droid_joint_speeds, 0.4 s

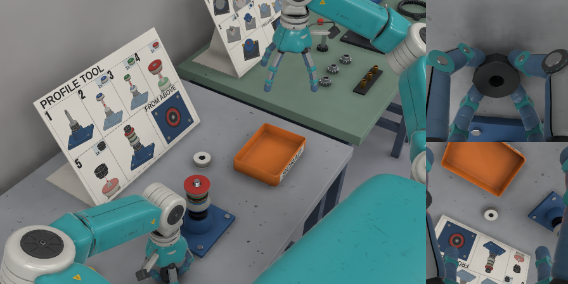R joints 90 74 -53 90 -75 115 132, 455 -357 296, 0 0 -100, 0 100 0, 126, tips 0 -73 123, 72 0 123, 0 72 123, -72 0 123. L joints 97 36 -97 105 -85 67 150, 401 71 16, 0 0 -100, 44 90 0, 32, tips 0 22 123, 23 0 122, 0 -23 122, -23 0 122. Torso joints 410. Base. Camera -130 463 950, 54 -53 -65, -70 -71 0

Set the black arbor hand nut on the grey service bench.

[0.00, 0.00, 0.00, 0.00, 0.00, 0.00, 0.00, 0.00, 0.000, 0.000, 0.000, 0.000, 0.000, 0.000, 0.000, 0.000, 0.000, 0.000, 0.000, 0.000, 0.01, 0.01, 0.01, 0.01, 0.01, 0.01, 0.00, 0.62, 0.000, 0.075, 0.025, 0.092, 0.000, 0.040, 0.005, -0.098, 0.041, -0.098, 0.003, 0.043, 0.000, 0.000, 0.000, 0.000]
